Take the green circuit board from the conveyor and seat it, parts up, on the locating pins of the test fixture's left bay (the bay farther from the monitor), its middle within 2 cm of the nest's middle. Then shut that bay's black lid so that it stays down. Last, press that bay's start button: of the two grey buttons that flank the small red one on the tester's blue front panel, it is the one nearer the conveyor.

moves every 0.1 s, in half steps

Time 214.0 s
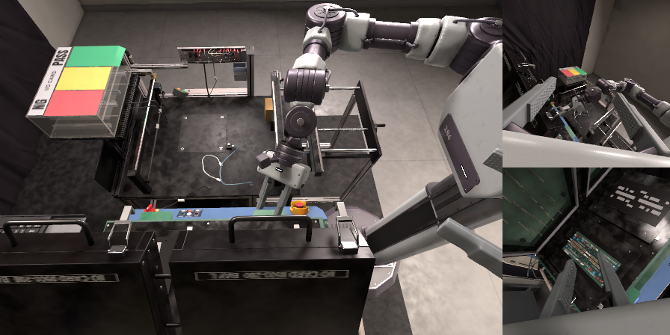C563 R508657301467562429421523557036e548615411 L558568279431517570572501570104e627599190

R504404528499536486500
R504404520498536485503
R503402508498536485500
R504400501499536486504
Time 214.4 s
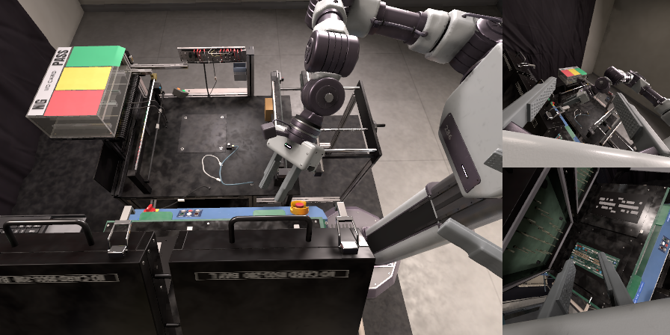C563 R509637304456565438441531574040e548599410 L558568279431517570572501570104e627599190

R507398490499536486500
R506394481499536486500
R509396475499534486500e522384425
R507392474499536486504e542366424
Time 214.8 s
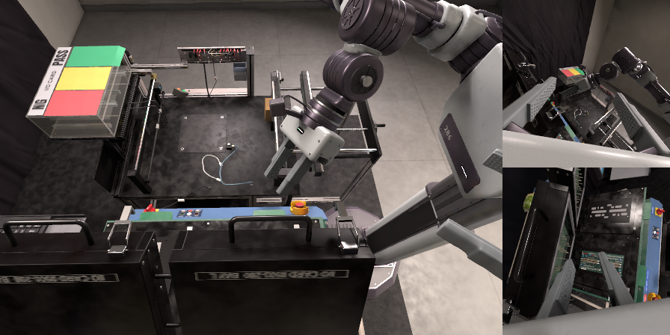C563 R509617300448569449464537586042e550578398 L558568279431517570571501570104e627599190

R507394474499536486500e555366421
R507402469498536487500e567378415
R506438449498534487500e563408395
R498474428498532490497e548450376
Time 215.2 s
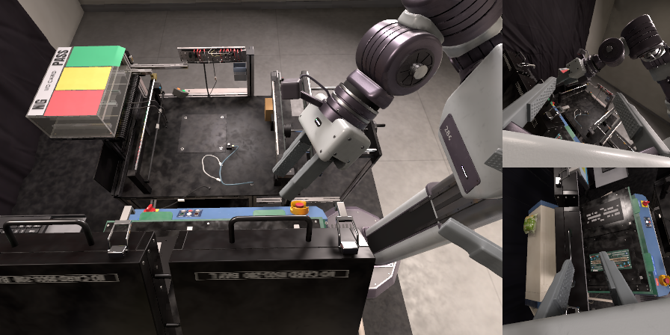C563 R510600291444573462491540591045e562553380 L558568279431517570571501570104e626600190

R482516424498522493500
R470542438500512497460
R467548465500504497460
R475536486500502500463
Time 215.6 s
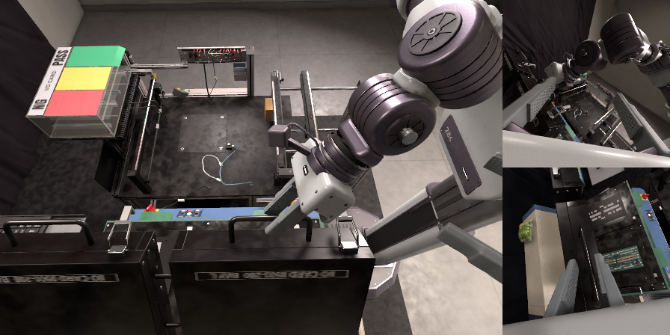C563 R504608279443576467500540592025e564555362 L557568278431517570572501570104e626599190

R489518501499500501500
R502504504
hold
hold
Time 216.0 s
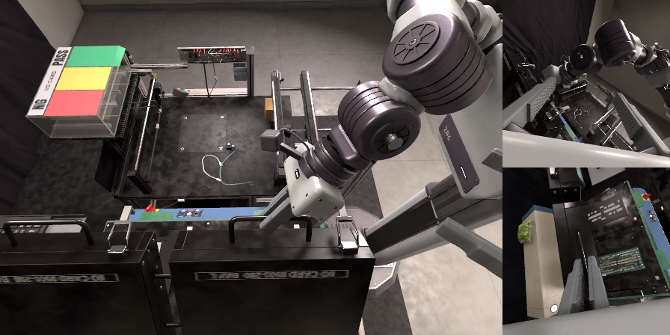C563 R502609279443575466499541591009e563557361 L558568279431517570571501570104e626599190

hold
hold
hold
L507496507
L509496508
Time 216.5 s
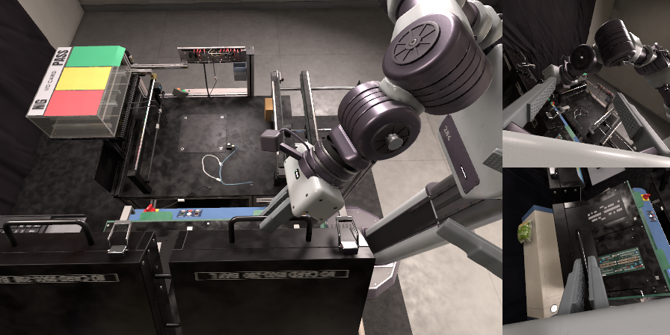C563 R502609279443575466499541591009e563557361 L558568279431517570572501570104e626599190

hold
hold
hold
R508508515497500500500
R509520529494500500500
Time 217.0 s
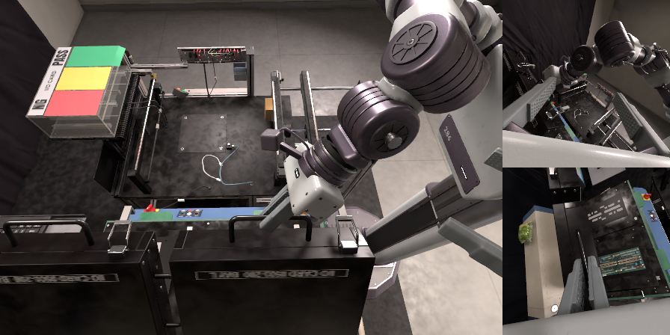C563 R502610280443574465499542591009e562557362 L558568279431517570572501570104e625599190

R507542552493500499500
R508560566491500498500
R507576576490498496500
R508584577488498495500 L505496507
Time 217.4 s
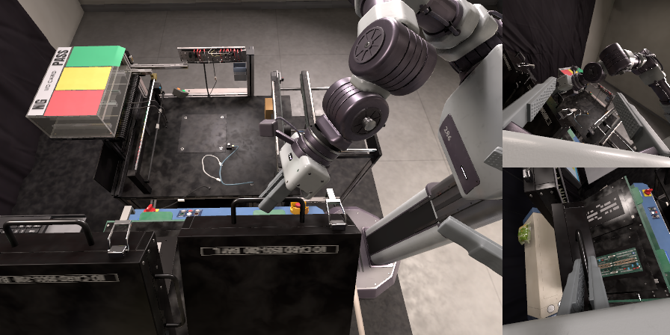C563 R502622292443571459499549587009e555564379 L558568280431517570572501570104e625599190

R508590575487498496500e468568592
R506594570487500496500e475572588
R506598565487500496500
R507602561488498495500
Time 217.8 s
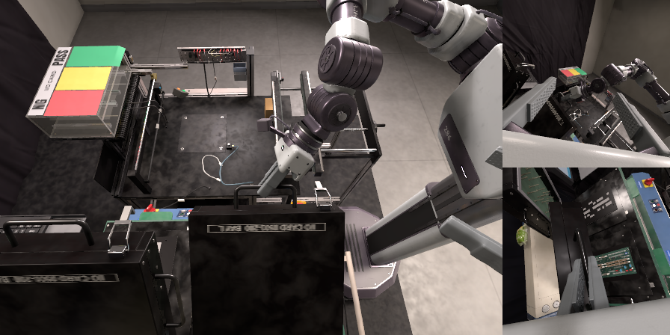C563 R502640305443567452499558582009e550578398 L558568280431517570572501570104e625599190

R507604555488498495500
R507608549487498496500
R506610544487500496500e503606565
R506610538487500496500e510600558
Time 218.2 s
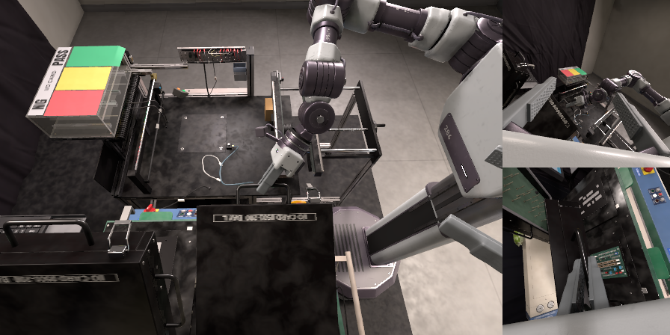C563 R502661314444562445499566575009e549599413 L558568280431518570571501570104e626599190

R506610529487498496500
R507614525488498495500
R505614518488498495500
R506614511487498496500
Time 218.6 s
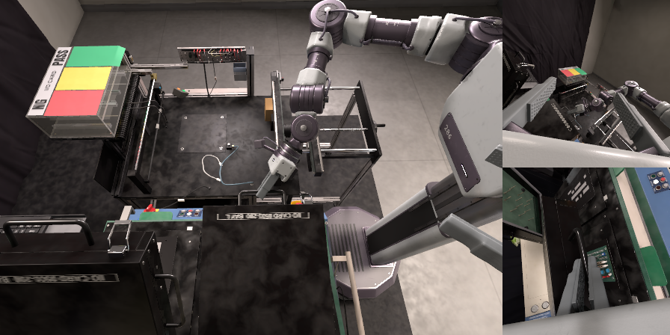C563 R503683319446557438499573569009e554620422 L558568280431518570572501570104e626599190

R506616505487498496500
R506612500487500496500e522586493
R505608494489500498500
R507598490490498496500
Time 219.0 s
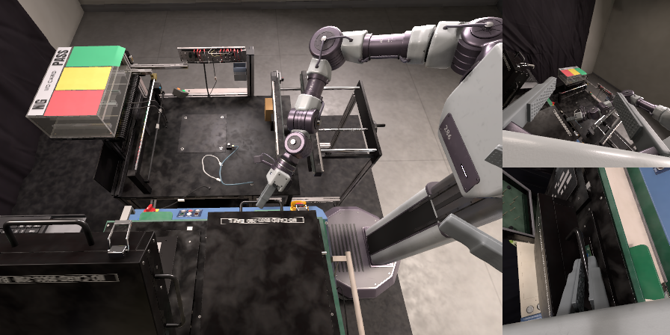C563 R503705319446551433499579561009e559639422 L558568280431518570571501570104e626599190

R505580488493498496500
R507558490494500497500
R507534493
R505522494499500499500
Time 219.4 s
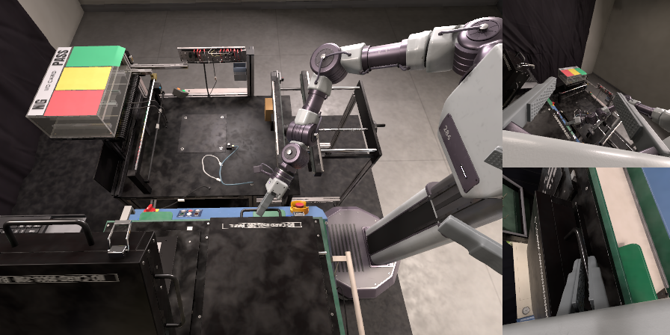C563 R503716317447549431499582558009e562649418 L558568280431518570572501570104e626599190

R506512497
R506510497
R506512497
R506512497
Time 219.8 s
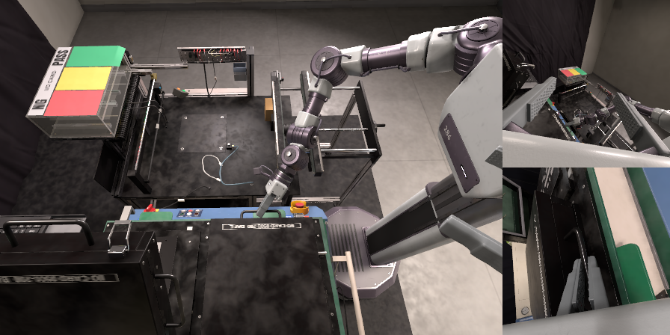C563 R503718316447548430499582557009e562651417 L558568280431517570572501570104e626599190

R506508497
hold
hold
R506502500500500497513
R506498500
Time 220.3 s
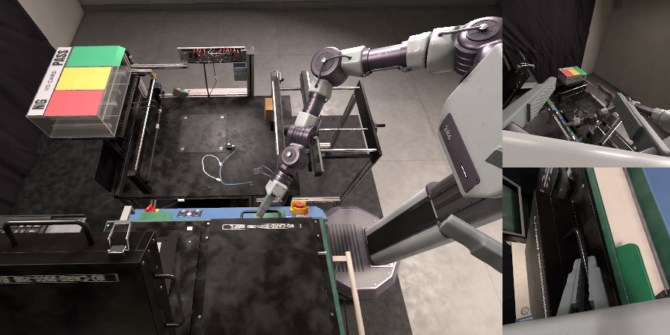C563 R503719316447548430500582557011e562651416 L558568280431517570572501570104e626599190

R504492504
R508490510
R514488523
R523482534
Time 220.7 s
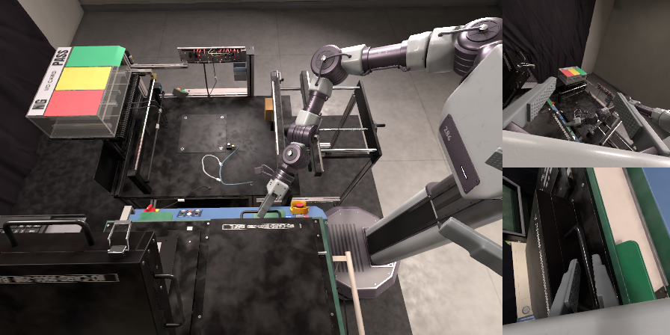C563 R504717317447549430500582557022e563650419 L558568279431517570572501570104e625599190

R540476545e515480549
R560476547499498501478e523482556
R581488536e531496549
R596500519
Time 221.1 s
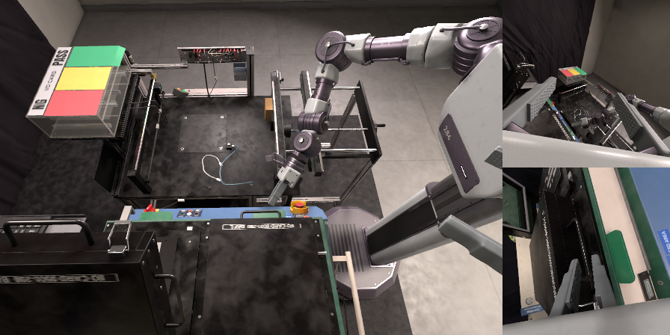C563 R515713326448549430500582557016e568647430 L558568280431517570572501570104e626599190

R594506507500500500500
R581510500
R552512485
R530516470
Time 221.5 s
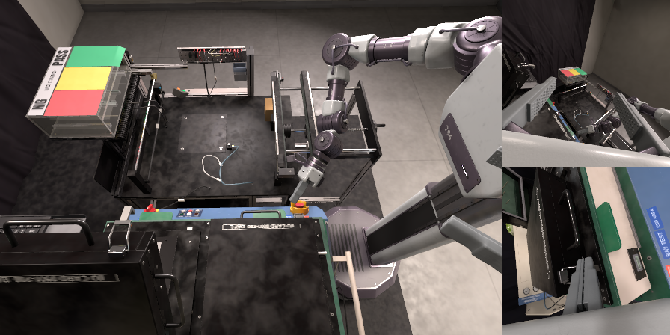C563 R531715325448549430500582558000e574653433 L559568280431517570572501570104e626599190

R511514464
R505512467
R503510476
R505508483
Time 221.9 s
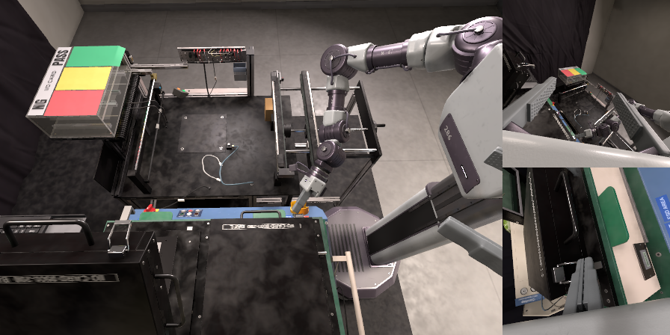C563 R532718318447549430500582557000e573657427 L558568279431517570572501570104e626599190

R505508486
R503506484
R501504490
hold
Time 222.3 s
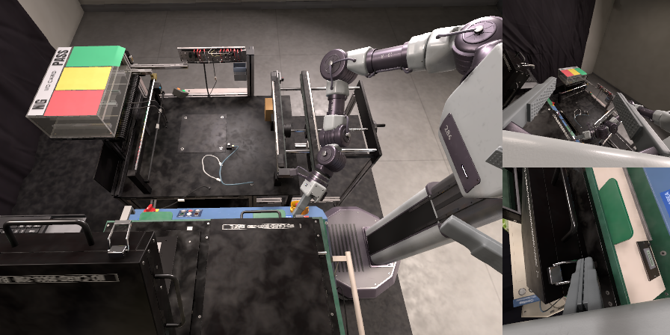C563 R533720316447549430500582557000e573659424 L558568280431517570572501570104e626599190

hold
R501490517e496486513
R499480537e499474531
R493468561e507460552
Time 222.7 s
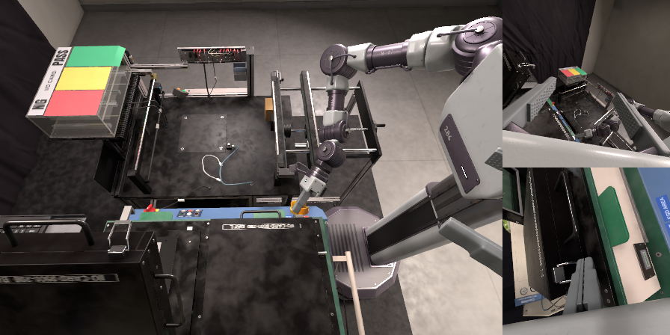C563 R532717320448549430500582557000e573657427 L558568279431517570571501570104e626599190

R488460576501500501500e512448562
R467452581504502501500e506436559
R448454572506502503500e494434543
R423456555509502502500
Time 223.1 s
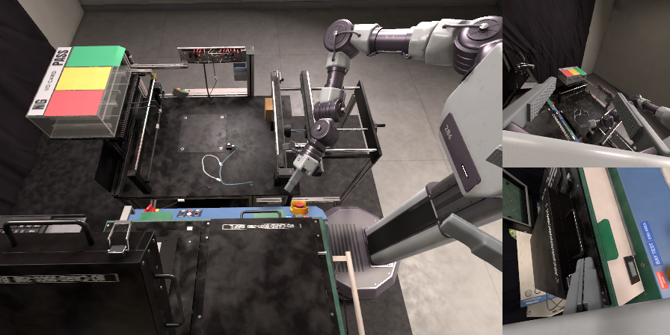C563 R524708335446550432499580560000e574645439 L559568280431517570571501570104e626599190

R410460537511502502500
R401464529511502502500
R402466525511502502500
R402464528513504504500
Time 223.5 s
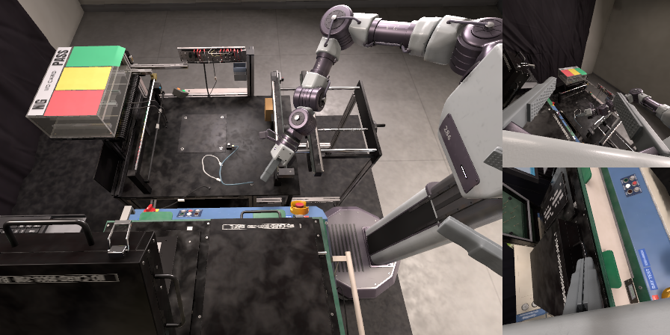C563 R504701341444555437499575566000e568634439 L558568279431517570572501570104e626599190

R405462527513504504500e463452475
R405464527513504504500
R402464528513504504500
R402466525513504504500
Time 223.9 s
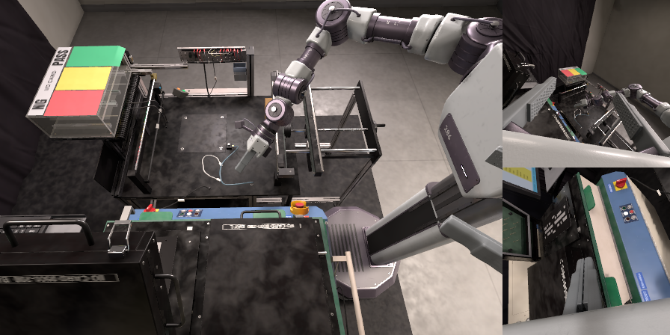C563 R483694347441558444499569573000e561626434 L558568280431517570571501570104e626599190

R401464526513504504500
R404464526513502504500
R404464526513502504500
R404464526513504504500e464472435
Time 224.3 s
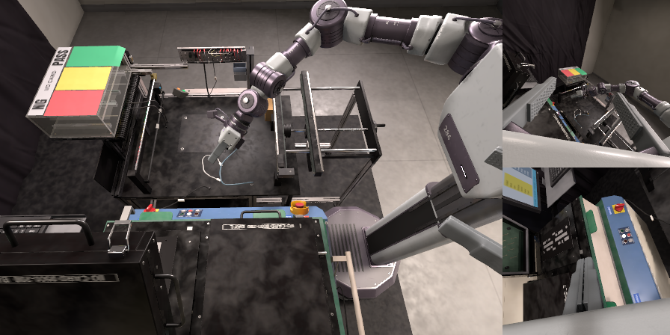C563 R463688352439562450499562579000e555620425 L558568280431517570571501570104e626599190

R405464527512504505500e462474428
R412466526510504504500
R426472522510504504500
R443476516
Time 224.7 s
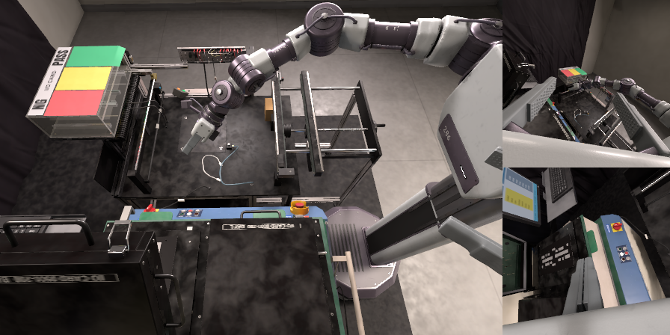C563 R445681356437564456499556583000e548615411 L558568279431517570571501570104e625600190

R464484513506502503500
R483490509
hold
hold
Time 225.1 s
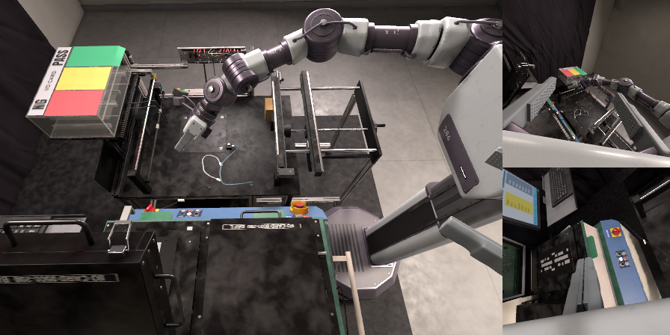C563 R441680357436564458499555584000e546615405 L558568279431517570571501570104e625599190

hold
hold
hold
hold
R503500500
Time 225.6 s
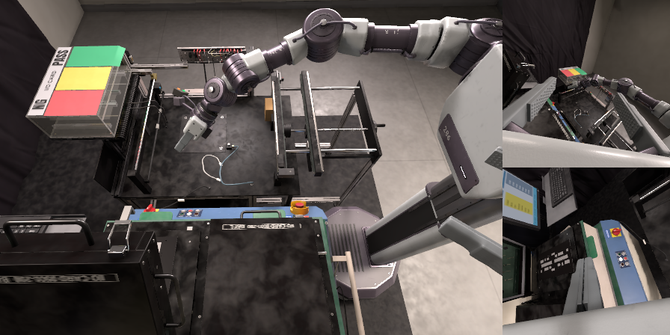C563 R441680357436564458499554584000e546615405 L558568279431517570572501570104e625600190

hold
R504500501
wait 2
R504500504 L503500503
R503504503 L503504503
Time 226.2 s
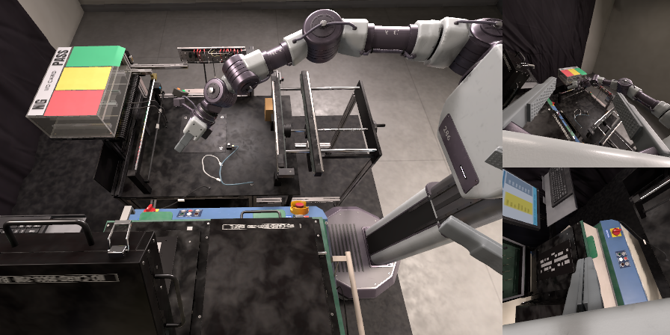C563 R441680357436564458499555584000e546615404 L558568279431517570572501570104e626600190

R504512501e498518487 L503512503e503512500
R504520501e498526490 L504520504e497522500
R504528504e498534493 L504528504e494532500
R503532503e498540493 L503534503e493538502
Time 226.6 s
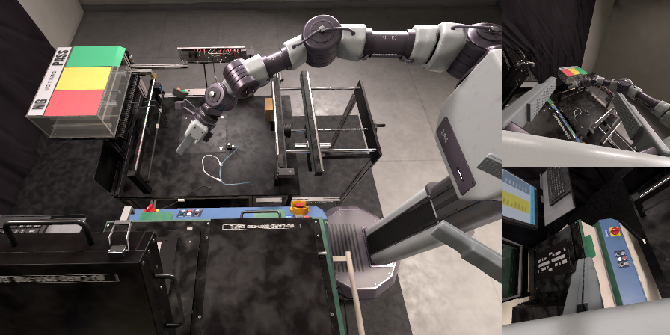C563 R441685357436564458499554584000e546620404 L558572279431517570571501570104e627603190

R503540503e498546490 L502540504e494544500
R503546503e498550490 L503546503e500548500
R504552501e498556487 L504552504e508550500
R504552501e498556487 L504554504e511550499
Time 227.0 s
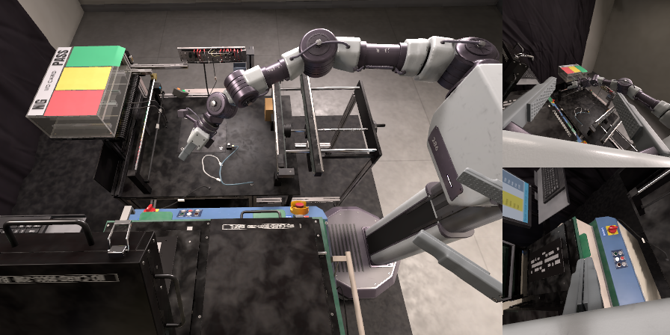C563 R441695357436564458499554584000e546629404 L558582280431517570572501570104e628613190

R506548503e499552489 L503550503e506548500
R504540504e500546492 L503540503e494544500
R503538503e498544490 L503538503e494540500
R503536503e498542490 L503536503e496540502
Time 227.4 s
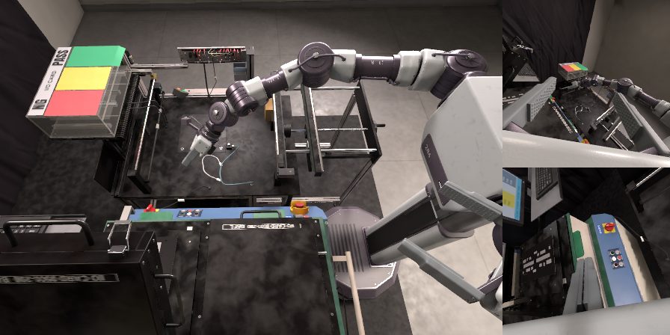C563 R441704357436564458499555584000e546639404 L558592279431517570572501570104e629622190

R504536501e498544490 L504536504e494540500
R504534501e500542492 L504536504e494538500
R503532503e498538490 L503534503e494536500
R504534501e498540490 L503534503e497538500
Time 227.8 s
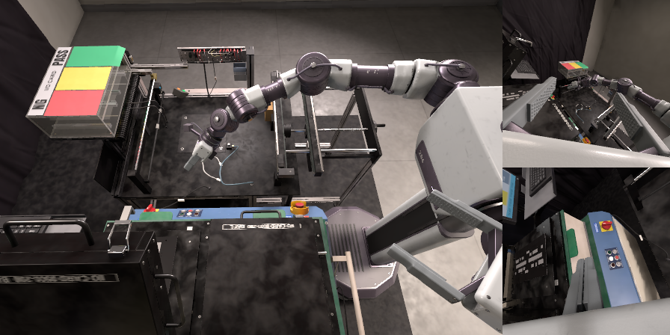C563 R441712357436564458499554584000e546646403 L558599279431517570572501570104e629630190

R504532501e498540493 L503534503e494536500
R504538501e500542492 L503536503e497538500
R503534503e498540493 L503534503e492538500
R503540503e498544490 L503540503e497542500
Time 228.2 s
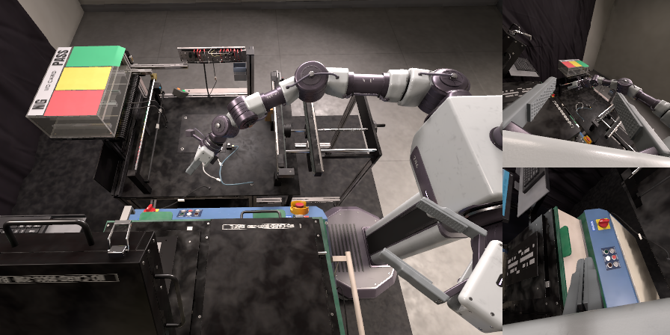C563 R441720357436564458499554584000e546654403 L558607279431517570572501570104e629637190

R503536503e498542493 L503538503e492542500
R504540501e500546492 L503540503e494542500
R504540501e500546492 L504540504e497542500
R503538503e500544492 L504538504e497540500
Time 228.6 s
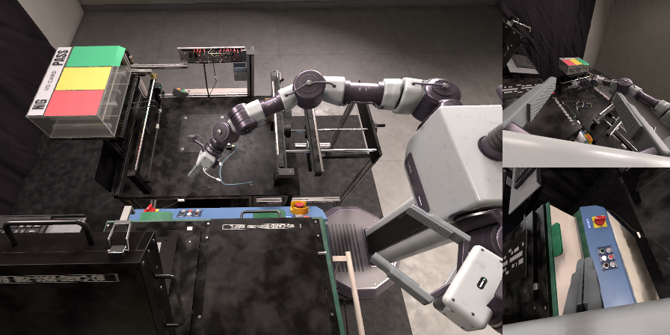C563 R441728357436564458499554584000e546663403 L558616279431517570572501570104e629646190

R503534503e498542493 L503536503e494540500
R504536501e498544493 L503538503e492542500
R504540501e498546493 L502540504e492542500
R503542503e498546490 L502542504e497542500
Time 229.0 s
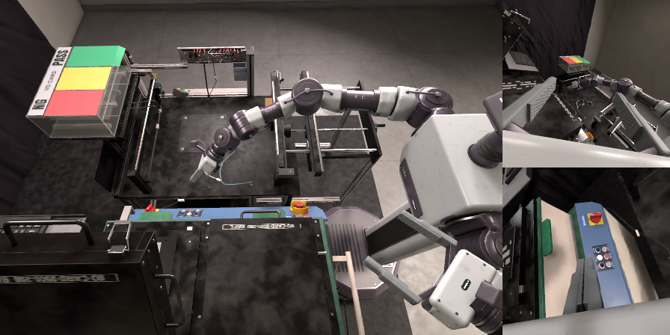C563 R441736357436564458499555584000e546671404 L558624279431517570572501570104e629654190

R503542503e498546490 L503540503e500542500
R503538503e498544493 L503538503e497542500
R504538501e498544493 L503538503e494542500
R504540501e498546493 L503542503e494544500
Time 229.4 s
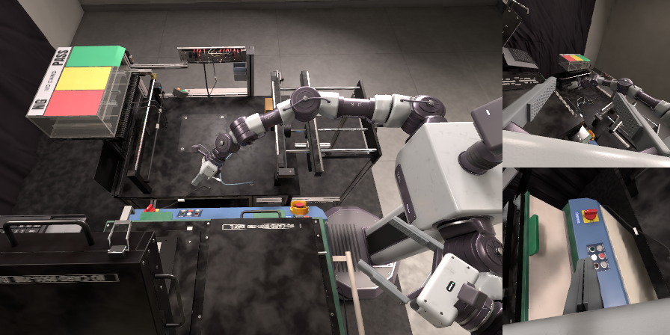C563 R441745357436564458499555584000e546679404 L558632279431517570572501570104e629663190

R503540503e500548492 L503542503e494544500
R503538503e500546492 L503540503e497542500
R503536503e498542493 L503536503e497538500
R504534501e498540493 L503534503e494538500
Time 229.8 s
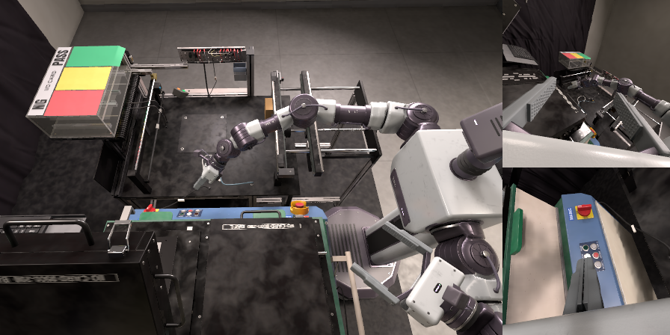C563 R441753357436564458499554584000e546688403 L558641279431517570572501570104e629671190

R504536501e498542493 L503536503e494540500
R503538503e500542492 L503538503e494540500
R501536501e498540490 L503536503e497538500
R501534501e498540493 L503534503e497536500
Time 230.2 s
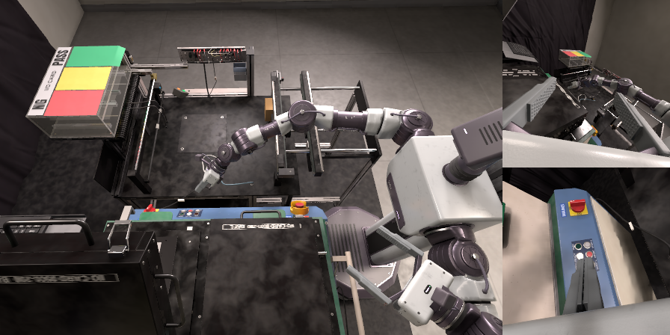C563 R441761357436564458499555584000e546696403 L558649279431517570572501570104e629679190

R504534501e498542493 L503534503e494538500
R504534501e500540494 L503534503e492538500
R503528503e498536496 L502532504e486536501
R501520501e498530496 L503522503e480530501
